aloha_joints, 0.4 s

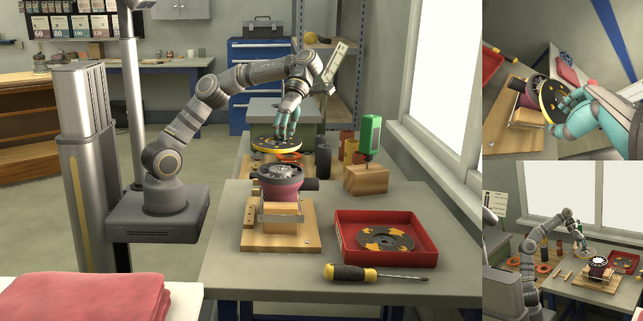R joints -37 39 -76 62 -8 104 85, 434 -149 202, -9 -12 -99, -52 -84 15, 28, tips 13 19 104, 18 59 105, 3 61 105. Torso joints 317. Base. Camera 397 -1211 521, -7 94 -34, 100 7 -2
[-0.638, 0.685, -1.324, 1.085, -0.141, 1.821, 1.477, 0.35, 0.013, 0.019, 0.104, 0.018, 0.059, 0.105, 0.003, 0.061, 0.105, 0.317, 0.000, 0.000, 0.000]

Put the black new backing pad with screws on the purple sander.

[-0.401, 0.758, -1.256, 1.006, -0.094, 1.729, 1.421, 0.16, 0.014, 0.037, 0.099, 0.018, 0.047, 0.102, 0.003, 0.054, 0.103, 0.317, 0.000, 0.000, 0.000]
